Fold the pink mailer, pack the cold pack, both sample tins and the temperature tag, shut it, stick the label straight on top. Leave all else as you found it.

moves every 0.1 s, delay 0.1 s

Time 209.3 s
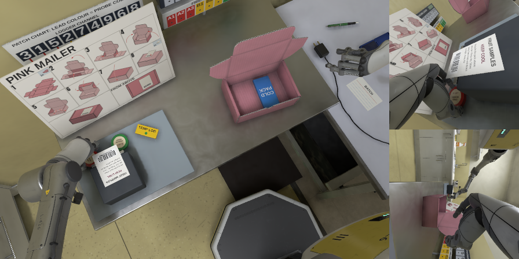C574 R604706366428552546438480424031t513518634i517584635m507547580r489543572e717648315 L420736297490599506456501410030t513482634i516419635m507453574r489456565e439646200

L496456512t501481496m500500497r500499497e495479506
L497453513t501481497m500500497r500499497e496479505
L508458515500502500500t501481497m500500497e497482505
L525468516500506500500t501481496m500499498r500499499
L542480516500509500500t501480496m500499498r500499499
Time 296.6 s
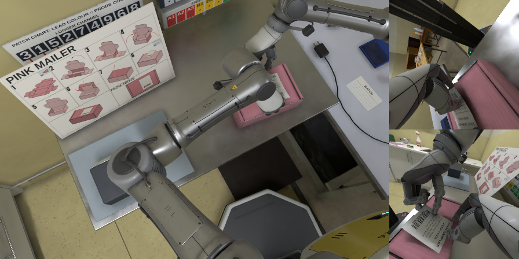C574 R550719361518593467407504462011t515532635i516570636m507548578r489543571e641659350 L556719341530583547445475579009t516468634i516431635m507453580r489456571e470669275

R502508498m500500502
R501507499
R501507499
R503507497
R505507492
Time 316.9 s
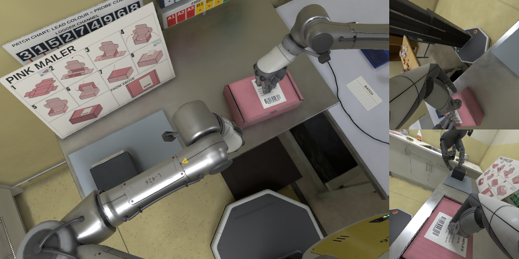C574 R556721348507597477407499464000t518546634i518556636m507549567r489547559e658659348 L520700312513574566440453564009t516467634i517431635m507453580r489457571e440649236

R501509499t503527487r500500501 L500500500
R501507499t503527487
R501496499t503527487
R502485497t503527487
R506483486t503528487
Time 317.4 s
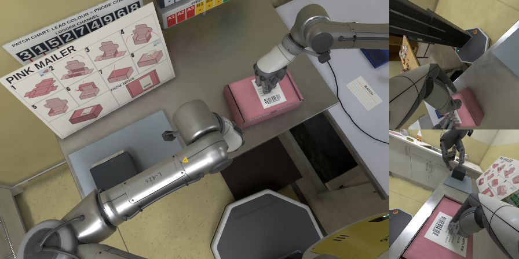C574 R556721348508597477407499464000t518546634i518556636m507549568r489547560e658659349 L520700313513574566440453564009t516467634i517431635m507453580r489457571e440649236

R511491474t503528487 L502498498
R510505477t503528487
R505513488t503528486
R501516497t503528486
R500515500t503528486
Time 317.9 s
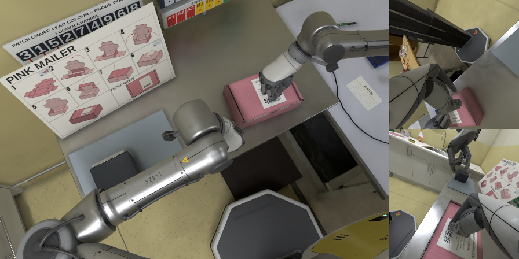C574 R559720341508597477407499464000t518546634i518556636m507549568r489547560e662659347 L521699312513574566440453564009t516467634i517431635m507453580r489457571e440649236

R501509499t505524489i505473487m500500499r500500499
Rt506526487i506470484
Rt503527487i506469484
Rt503527487
Rt503528487m500500501r500500501
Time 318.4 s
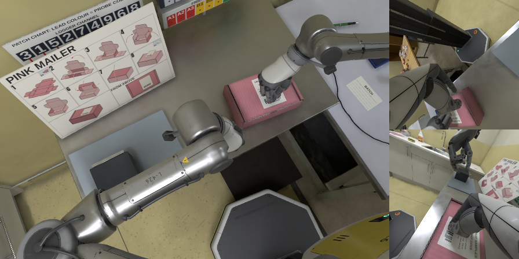C574 R559722341507597477407498464000t518546634i518556636m507549567r489547559e662661347 L520700313513574566440453564009t516467634i517431635m507453580r489457571e440649236

Rt503528487
Rt503528487
Rt503528487
Rt503527487
Rt503527487
Rt503527487
Rt503528487
Rt503527487
Rt503527487 L501500500
Rt503527487
Rt503528487
Rt503527487 L501499500
Rt503527487
R502502499t502523489i505473487m500499501r500499501
R502492499t500506496i502491495m500499505r500498504e500493503
R502487499t497484501i499513501m500498508r500497507
R503489498501500499500t497481501i498520501m500500506r500499506
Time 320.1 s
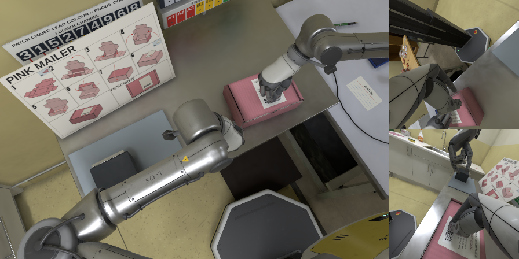C574 R559721341508597477407499464000t518545634i518556636m507548569r489546562e663660347 L520700313513574566440453564009t516467634i517431635m507453580r489457571e440649237

R505496496501500498500t497481501i498518500m500500507r500499506
R505499497501501497500i499511499m500500505r500499505
R504502498
R502507498
R502511498
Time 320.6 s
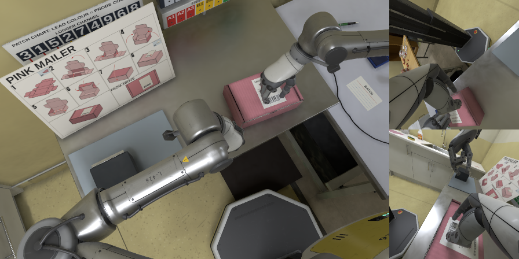C574 R561719340511597478406502465020t514525634i517576635m507547580r489543571e663657348 L521699313513574566440453564009t516467634i517431635m507453580r489457571e440649237

R501511498
R501507499
hold
R500506502t500501500
R498505507t500506500i500496500m500500499r500500499
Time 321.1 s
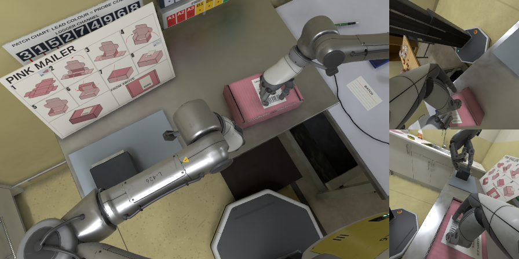C574 R561722340510597478406502465021t514524634i517576635m507547580r489543571e663659347 L521699313513574566440453564009t516467634i517431635m507453580r489457571e440649237

R497505512t501510499i501493499m500500496r500500497
R496505514t501510498i500493498
R495505515t500504499i500497499m500500497r500500497
R495504514t499498501i499502501m500500497r500500497
R496503513t499494502i499504502m500500497r500500497
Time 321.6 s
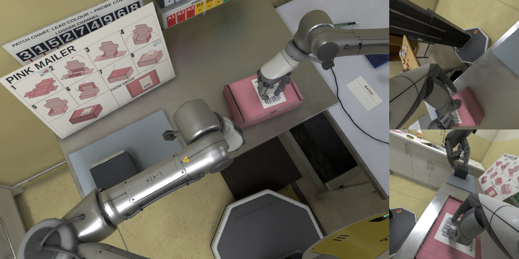C574 R559722345511597478406502465007t516535632i518568633m507547576r489543568e660659348 L521700313513574566440453564009t516467634i517431635m507453580r489457571e440649237

R496503513i499506502r500501498
R496504514t499493501m500500501
R496504514i499506501r500501501
R496504515t499494501m500500503r500500502
R496504515i499506501m500500503r500500503
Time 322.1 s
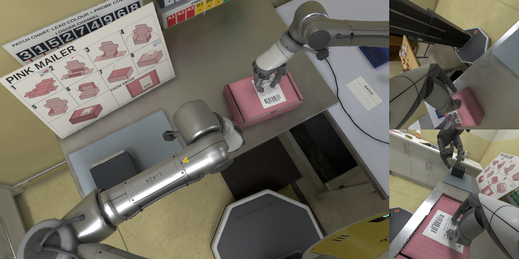C574 R556721351510597478407502464011t515531633i518570634m507547574r489544566e655658349 L521700313513574566440453564009t516467634i517431635m507453580r489457571e440649237

R496504514
R496504513m500500502r500500502
R498505511
hold
R501498503r500499501
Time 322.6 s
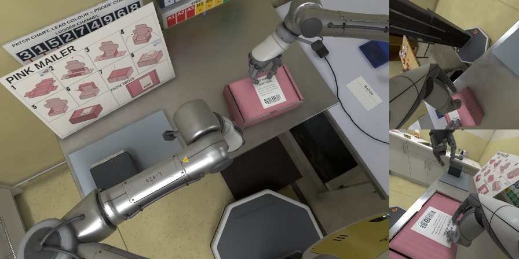C574 R553721358510597478407502464015t515529633i518573634m507547578r489544569e651658350 L521700313513574566440453564009t516467634i517431635m507453580r489457571e440649237

R501486502t499496501m500500501e500489504
R506473503
R515466504i499501500m499500502r500500501
R527467507
R537471512m500500501r500500501
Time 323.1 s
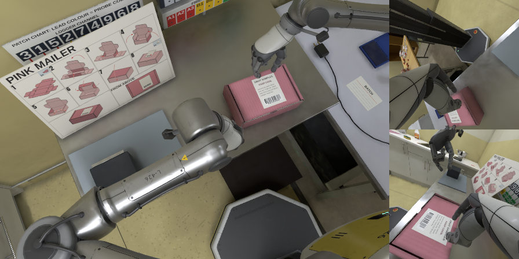C574 R555713360511597478406502465020t514525634i517576635m507547579r489543570e654652352 L520700313513574566440453564009t516467634i517431635m507453580r489457571e440649237

R544476517
R546478519
R546478518
R546477517e528480495
R537481513
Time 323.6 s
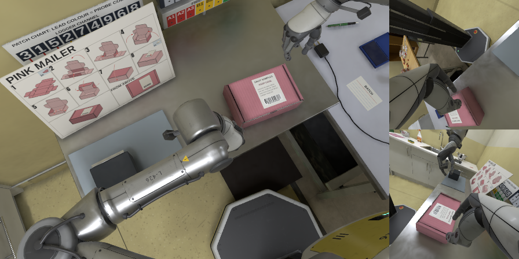C574 R576700368510597478406502465021t514525634i516576635m507547580r489543571e671644350 L521700313513574566440453564009t516467634i517431635m507453580r489457571e440649237

R519490507
hold
hold
hold
hold
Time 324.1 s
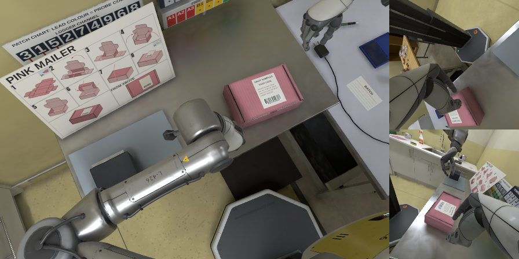C574 R586695372510597478406502465021t514525634i516576635m507547580r489543571e677639349 L521700313513574566440453564009t516467634i517431635m507453580r489457571e440649237

hold
hold
hold
R501499499
hold
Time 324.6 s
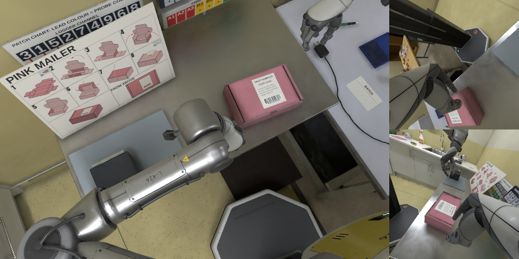C574 R586695372510597478406502465021t514525634i516576635m507547580r489543571e677639349 L521700313513574566440453564009t516467634i517431635m507453580r489457571e440649237

hold
hold
hold
hold
hold
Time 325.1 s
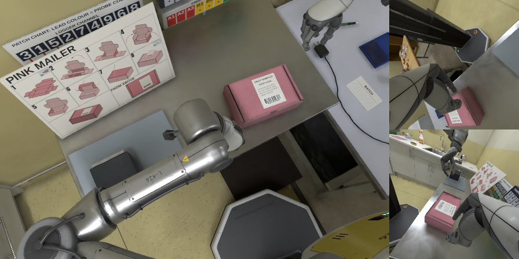C574 R586695372511597478406502465021t514525634i516576635m507547580r489543571e677639349 L521700313513574566440453564009t516467634i517431635m507453580r489457571e440649237

done
